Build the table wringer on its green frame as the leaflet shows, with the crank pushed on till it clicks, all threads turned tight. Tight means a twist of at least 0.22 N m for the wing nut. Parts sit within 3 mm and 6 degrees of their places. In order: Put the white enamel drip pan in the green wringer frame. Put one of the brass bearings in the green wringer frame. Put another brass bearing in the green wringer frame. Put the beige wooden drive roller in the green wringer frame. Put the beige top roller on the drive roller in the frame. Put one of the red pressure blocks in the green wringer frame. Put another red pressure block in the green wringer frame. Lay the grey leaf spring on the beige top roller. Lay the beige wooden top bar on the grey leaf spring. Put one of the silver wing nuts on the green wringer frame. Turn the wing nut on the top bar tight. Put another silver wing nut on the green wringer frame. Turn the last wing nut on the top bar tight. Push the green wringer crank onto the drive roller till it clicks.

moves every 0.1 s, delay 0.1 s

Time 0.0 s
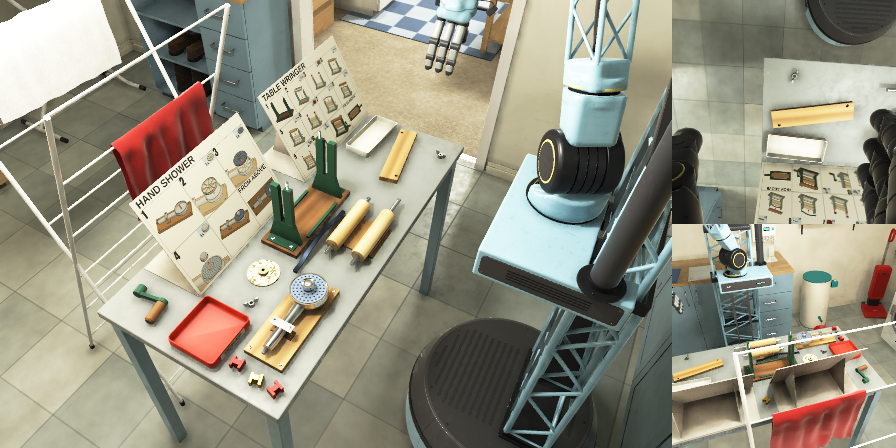C547 R582699610500600500451500413152t500408676i530590678m500590678r470590678e623570520

hold
R492498495500500499500
R480495487499500498500
R468492479498500497500
R460490473497500496500
R456490471497500495500
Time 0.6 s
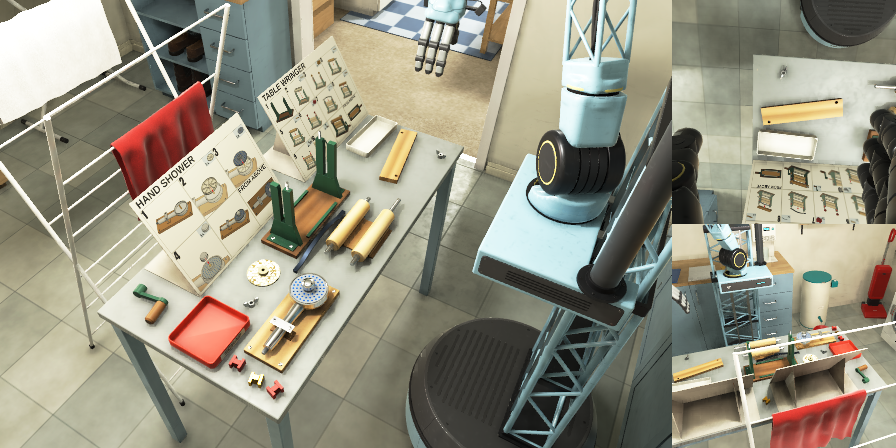C547 R572696604503600498451500413152t500408676i530590678m500590678r470590678e619569518

R454490471497500495500
R453489470497501495500
R454489471497501495500
R455490471497500495500
R455490471497500496500
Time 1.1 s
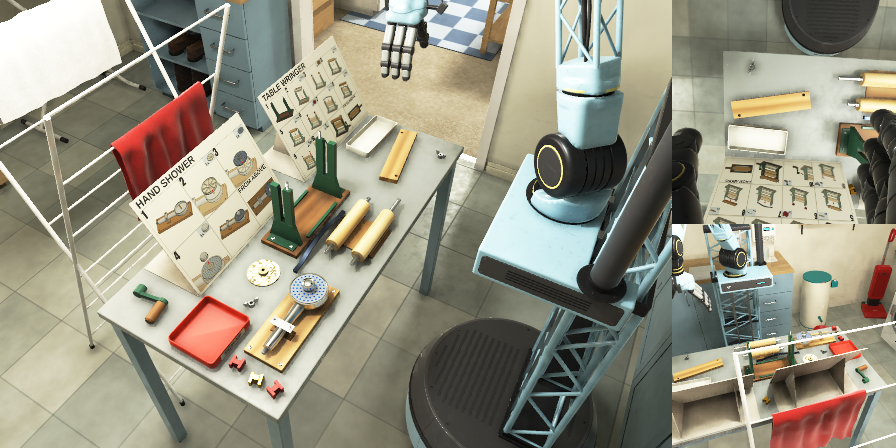C547 R548691587513599493450501413152t500408676i530590678m500590678r470590678e609569516

R454490470496500496500
R454489470496500495500
R455490471497500495500
R455490470497500496500
R455490469497500496500
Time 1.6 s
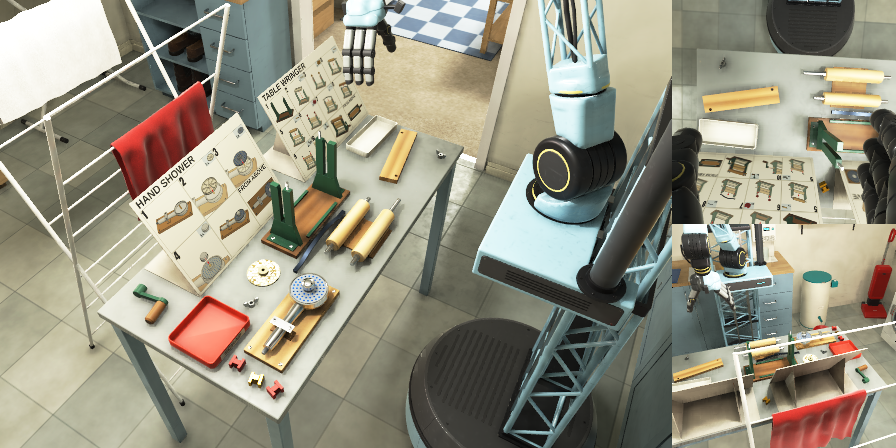C547 R521684569522597487450500413152t500408676i530590678m500590678r470590678e594573519

R454490471497501495500
R454490471497501495500
R455490471497500496500
R456490470497500496500e468519509
R456491471497500495500e466521508
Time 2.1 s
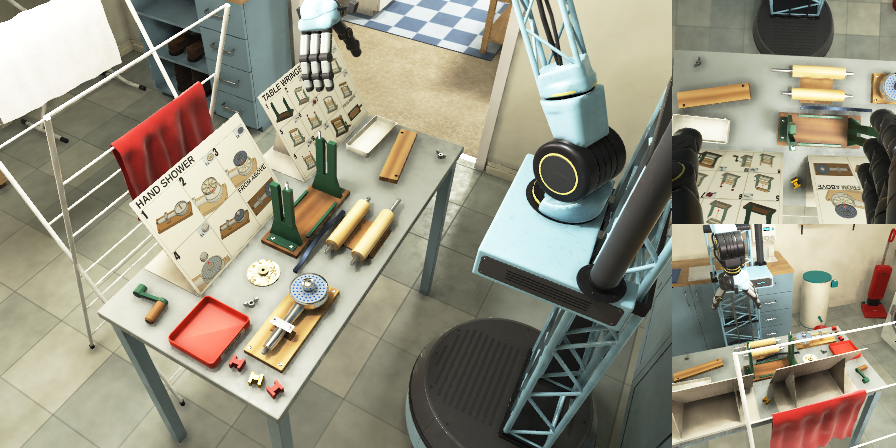C547 R498679555530594483449500414152t500408676i530590678m500590678r470590678e581579521

R462493476497500496500
R472494481497500497500
R484496489
R492498495
R497500498
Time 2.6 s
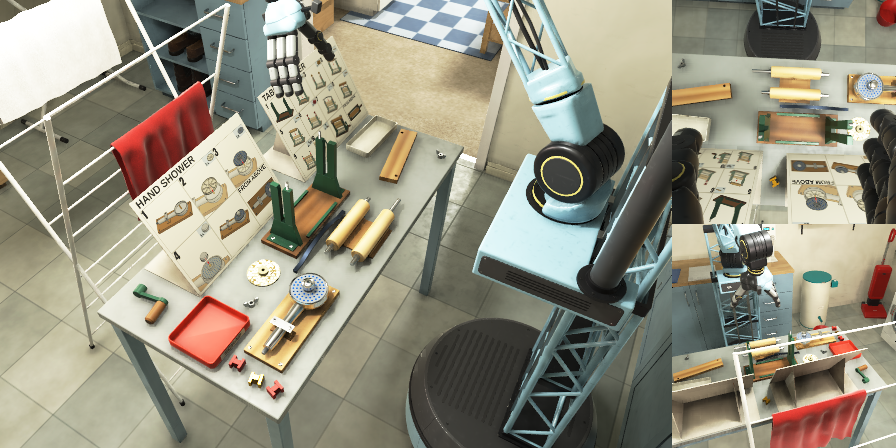C547 R483675544535591479449500414152t500408676i530590678m500590678r470590678e566588524

hold
hold
R498500501
R486504504499496502500
R473511508498492505500
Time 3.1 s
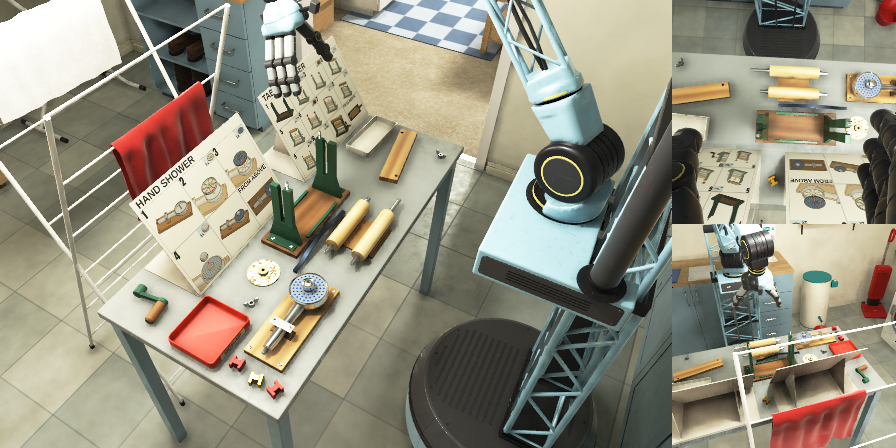C547 R480676545534592480451499413152t500408676i530590678m500590678r470590678e564590525

R463520511497488507500
R461526512496485509500
R465533510496484510500
R472540508497484510500
R480546506498483511500
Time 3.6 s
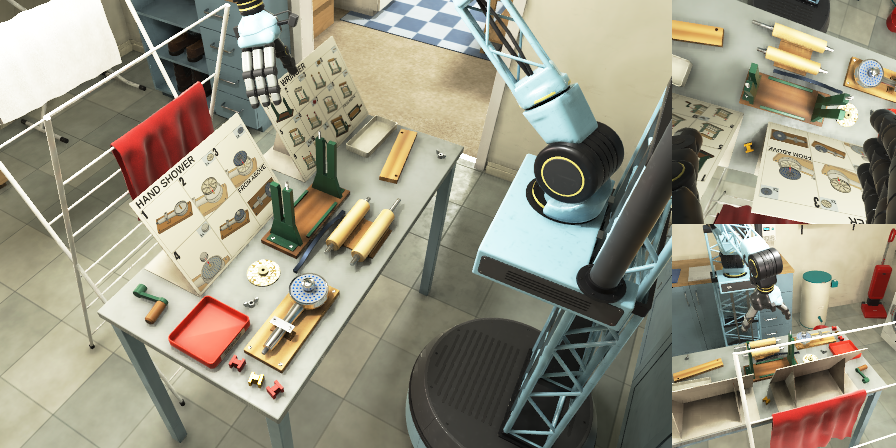C547 R461691550526595481477487403152t500408676i530590678m500590678r470590678e553604532

R487550504498483511500
R494552502498484510500
R499555501499485510500
R501556500499485510500
R502556500500484509500
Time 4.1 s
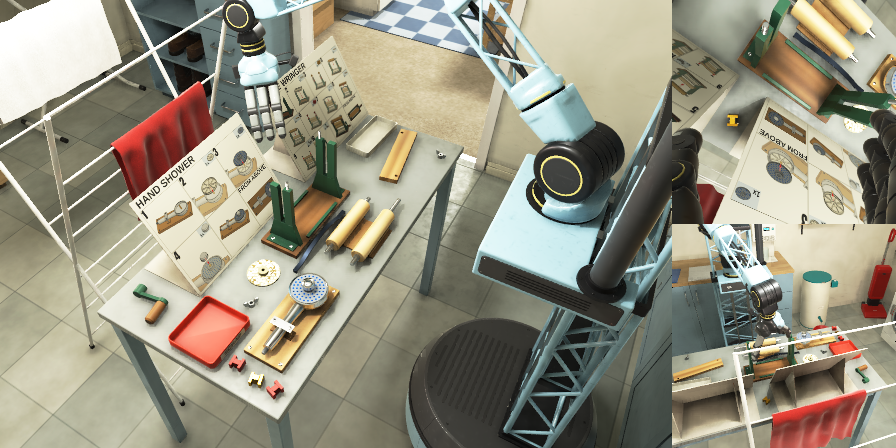C547 R457717551515597484507482402152t500408676i530590678m500590678r470590678e553610538

R501556500500484509500
R502556500500485509500
R503555500500485509500
R502555499500484509500e502522520
R501555499501485509500e501524519
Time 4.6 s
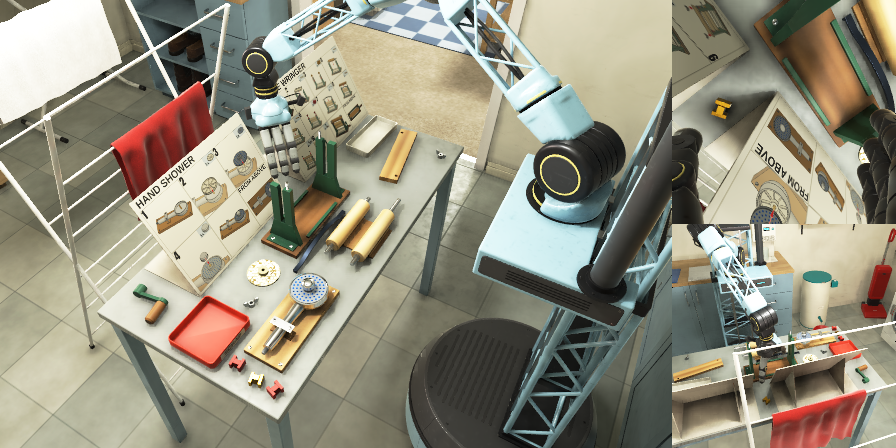C547 R457748551505599486538485409152t500408676i530590678m500590678r470590678e553619547

R502552500501486508500
R502541500501488507500
R502529500501492505500
R501517500501496503500
R500508500501498502500
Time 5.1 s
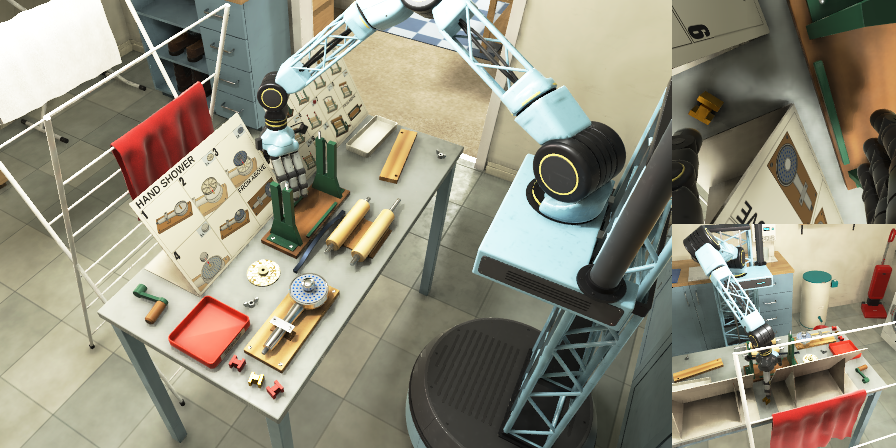C547 R458770551497599488558492419152t500408676i530590678m500590678r470590678e552631555

hold
hold
hold
hold
R498505501
R496510503500499499500
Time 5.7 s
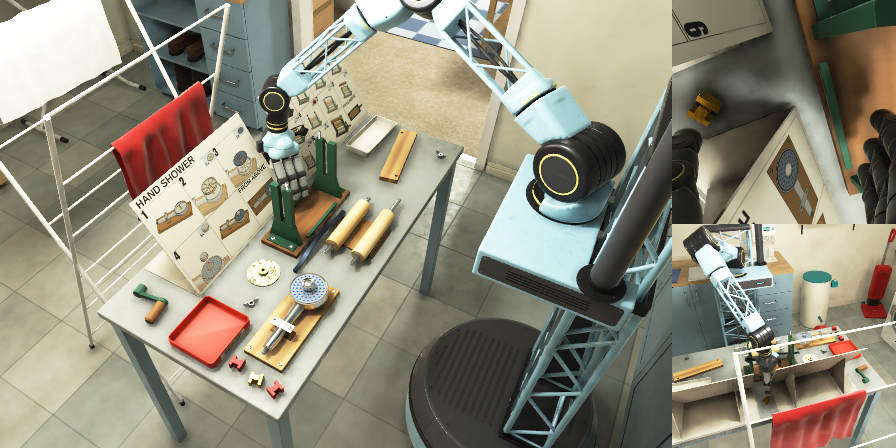C547 R457772552495599488559493419152t500408676i530590678m500590678r470590678e552632555

R495512504
R496511504500499500500
R499508502
R500506501
R500506500
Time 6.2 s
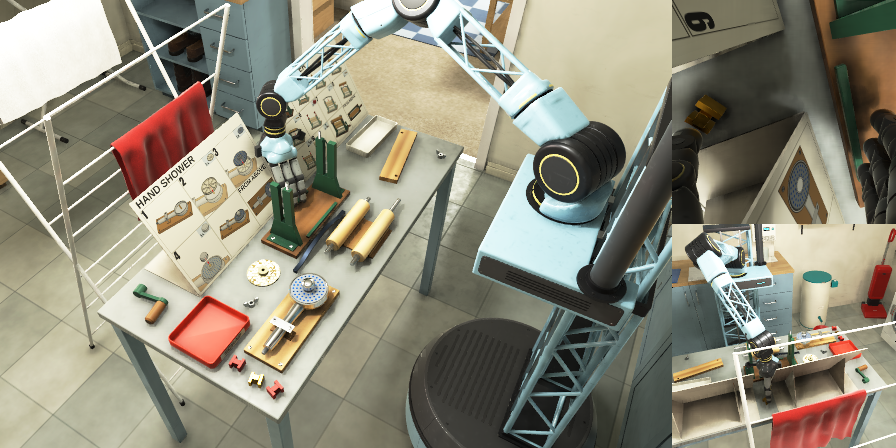C547 R456776553496599488560493420152t500408676i530590678m500590678r470590678e550637556

R500506500
hold
hold
hold
R501501497500504499500
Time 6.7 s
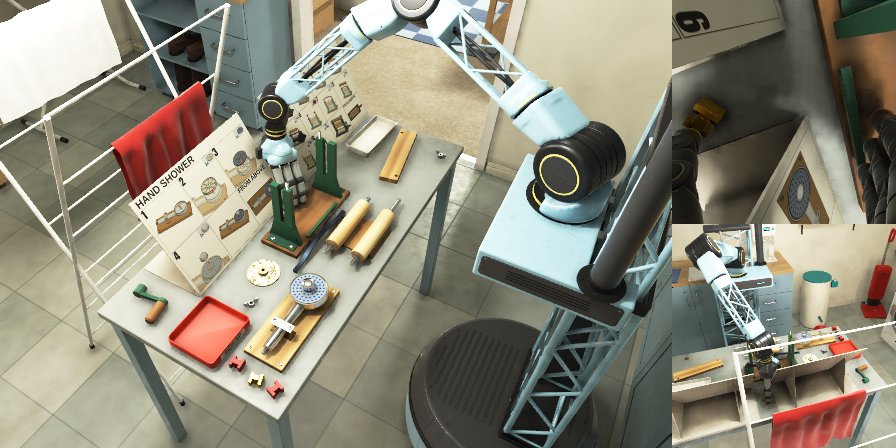C547 R456778553495599488560494420152t500407676i530590678m500590678r470590678e549637556

R501501494500509499500
R501501491499513499500
R500501490499515499500
R500500491500516499500
R500501491500517499500t500502501
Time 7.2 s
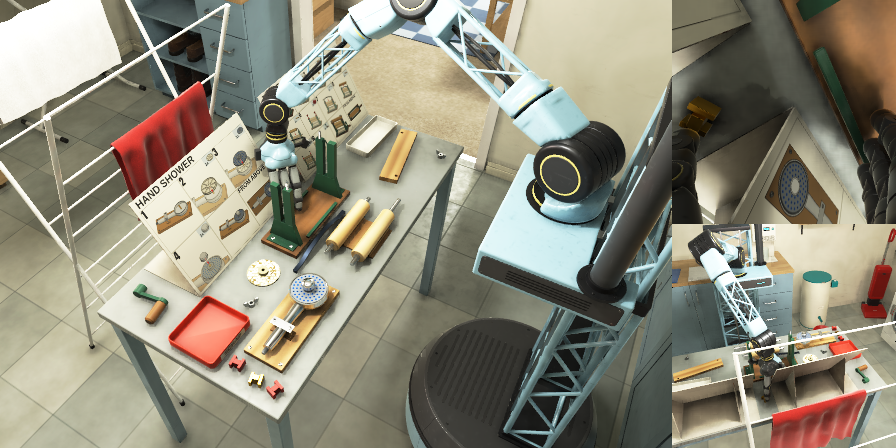C547 R456778549493599490539494408152t500406675i530590678m500590678r470590678e547633551

R500500491499516500500t500503501
R501500494499515500500
R501500495499512500500
R500501496499508500500t500502501
R500501498499504500500
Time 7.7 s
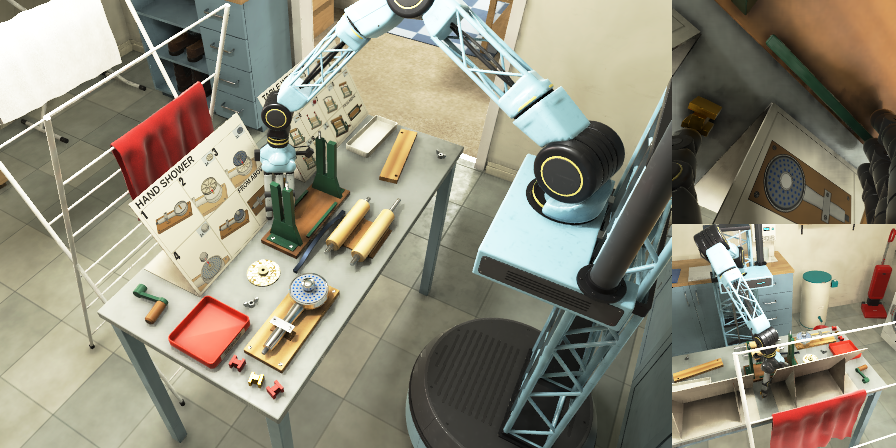C547 R456778546491599492516493402152t500407675i530590678m500590678r470590678e545629547

R501501499500502499500
hold
hold
R501500500499500500500
Rt500503502
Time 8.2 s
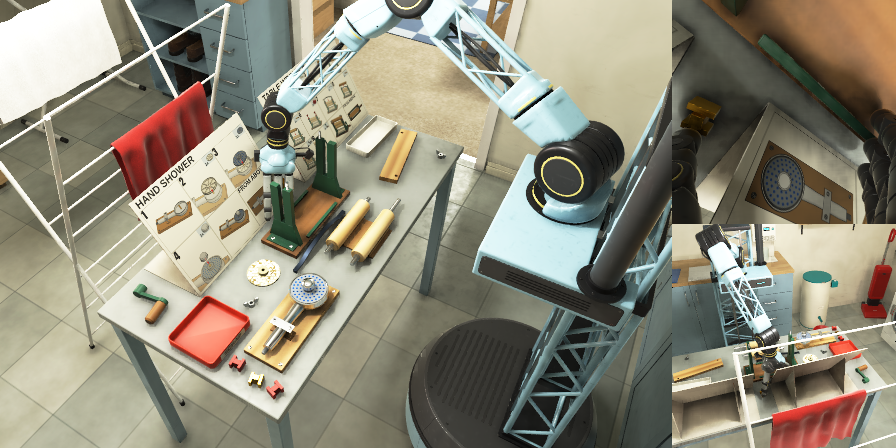C547 R456778546491599493513494401152t500407676i530590678m500590678r470590678e544628546

R500501500
R500502500499501500500
R500503499499502500500
R501503498499504500500t500502501
R501502496499507500500
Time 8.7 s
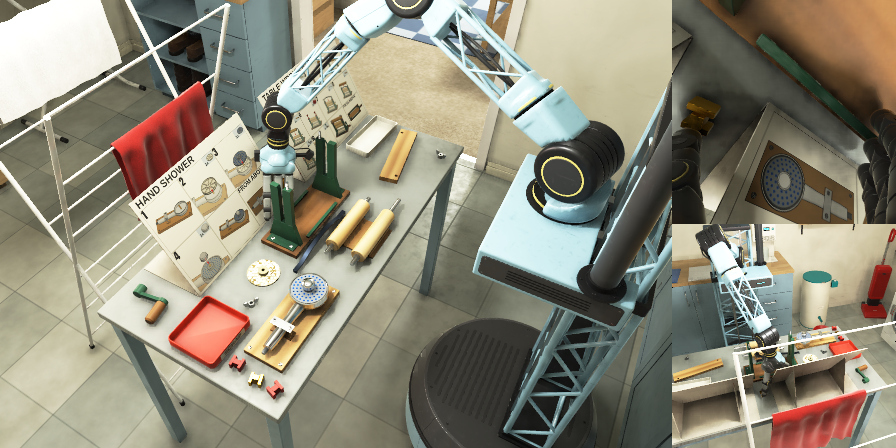C547 R455778545490599493512494401152t500407676i530590678m500590678r470590678e544628545

R501502495498511499500t500503501
R502502494498513499500
R501502495499511500500
R501502496499508500500
R501502498498505500500
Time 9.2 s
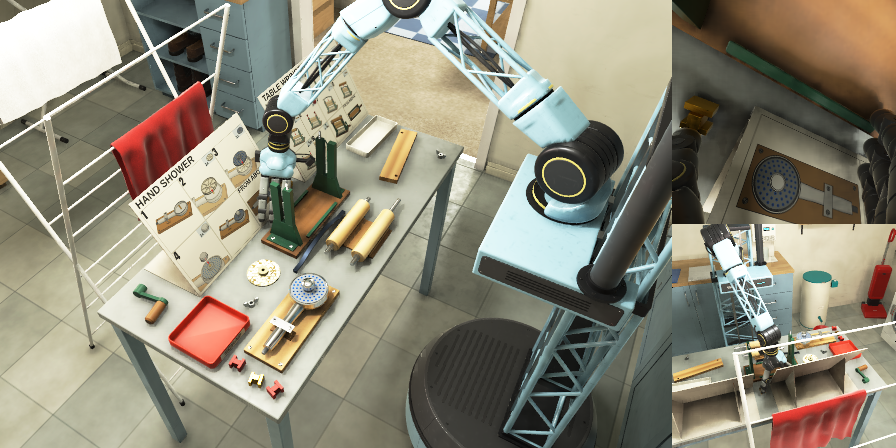C547 R456778543489599495493495400152t500407676i530590678m500590678r470590678e542625540

Rt500503501
hold
hold
R501502499499501500500
R502501498499503500500
R503501496498504500500t500503501
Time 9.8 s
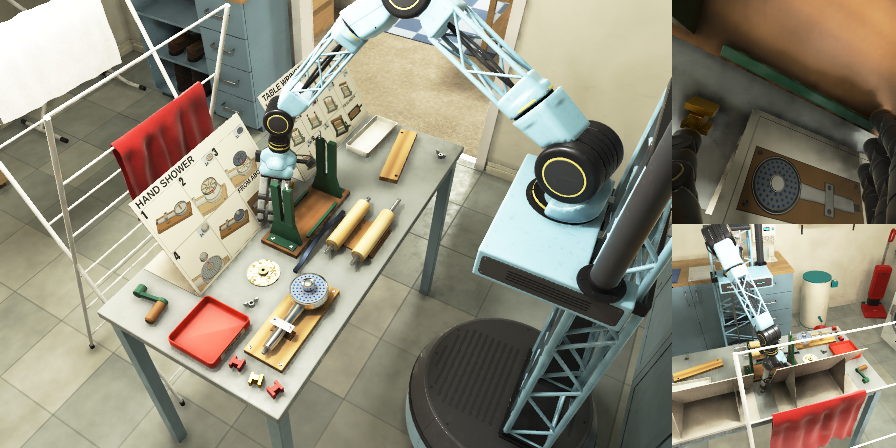C547 R456778543489599496490494401152t500407676i530590678m500590678r470590678e541624539

R503502496498505500500
R503502497499504500500
R502502497499503500500
hold
hold
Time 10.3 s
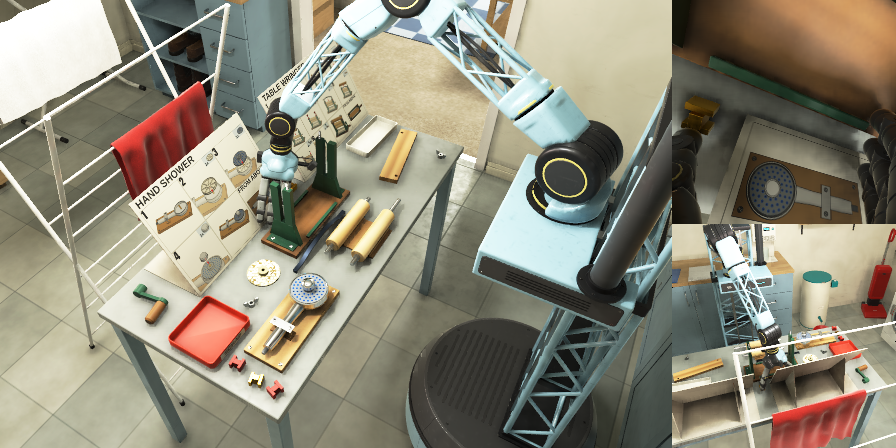C547 R457779541489599496483494402152t500408676i530590678m500590678r470590678e541623537

R501500499
R500493500
R499484501498502500500t500503501i500498500m500499500r500499500
R498473501498507499500t500505500i500495500m500495500r500495500
R499465500499511499500t500508500i500492500m500492500r500492500
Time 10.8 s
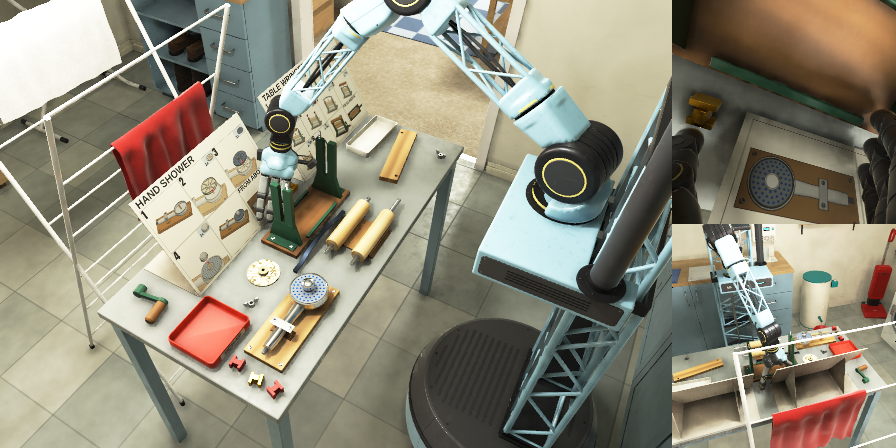C547 R457775541489599495482493402152t500410676i530590678m500590678r470590678e542621537

R500458500499514499500t500509499i500491500m500490500r500490500
R502454503498517498500t500509499i500490499m500490499r500490499
R506458508498518498500t500508499i500490499m500490499r500490499
R510467513498518498500t500507500i500489500m500490500r500490500
R517478520498518498500t500506500i500489500m500489500r500489500
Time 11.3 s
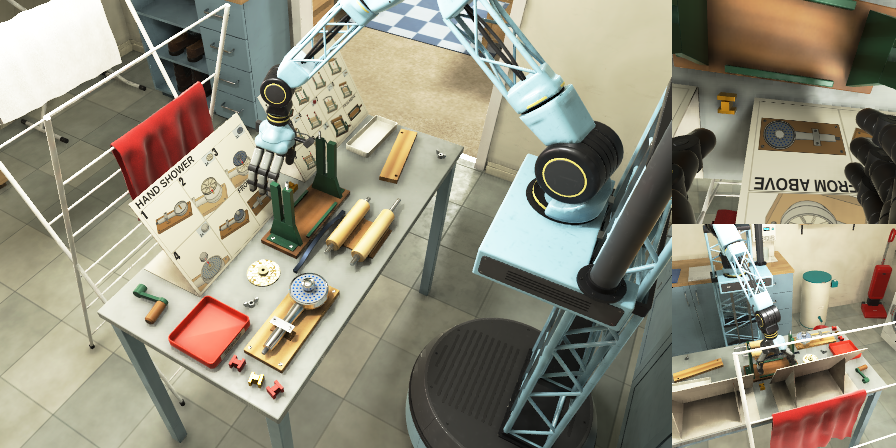C547 R458754543490599496456492411129t500422676i530575678m500575678r470575678e549607531

R523487527499518497500t500506500i500489500m500489500r500489500
R529496534499518498500t500507500i500490500m500489500r500489500
R532502537499518498500t500508499i500495500m500495500r500495500
R534505540499518498500t500508499i500496500m500496500r500496500
R533505539499518498500t500506500i500499500m500499500r500499500
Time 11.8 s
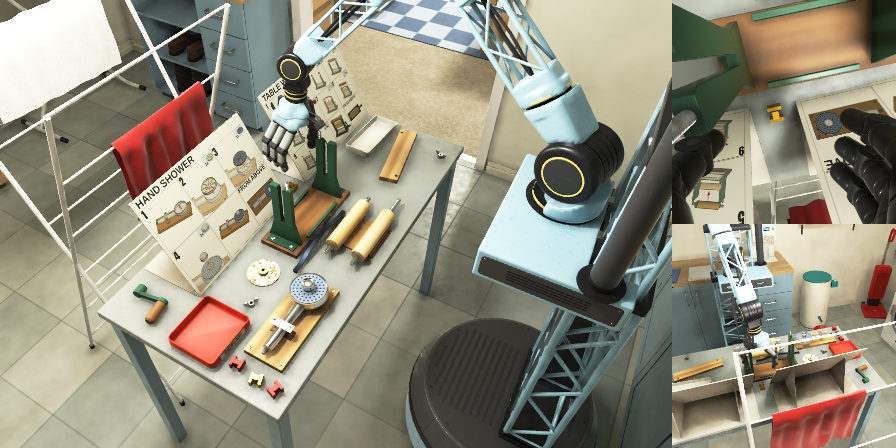C547 R471748558492600497428492431105t500431676i530560678m500560678r470560678e558600533

R533504539499518498500t500504501i500494500m500494500r500494500
R534504539499518498500t500499500i500499500m500499500r500499500
R534504540500518498500t500502500
R533504539500518499500t500503499
R533504539500518499500
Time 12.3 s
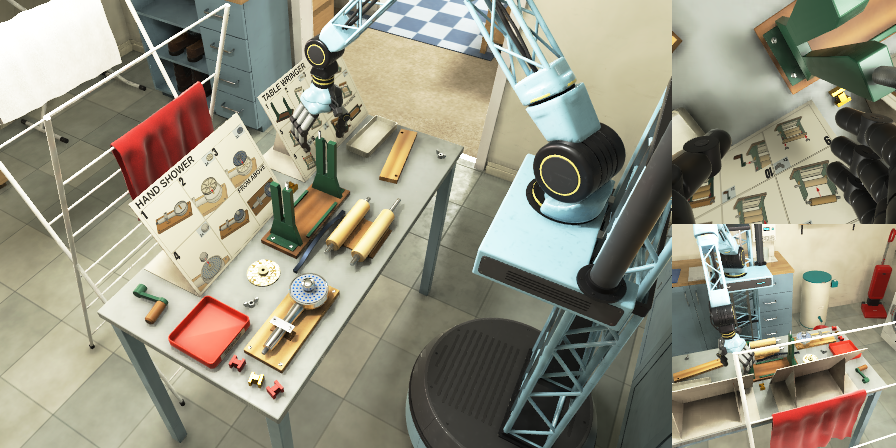C547 R490750580494600497409493460098t500436676i530557678m500557678r470557678e565600539

R534504539500518498500
R534504539500519498500t500501500
R533505539500519499500
R534505539500518499500
R534505539500518499500
